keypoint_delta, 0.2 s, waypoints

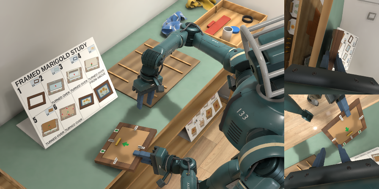R 53 1093 1146, -9 99 -8, -76 -12 -64, 40. L 30 1227 994, -89 21 42, -20 -98 6, 17. Base. Camera 2073, 3 67 74, 100 -4 0

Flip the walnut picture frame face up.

R544494572485498438459486514 L495434510508550494512514506 B500500500
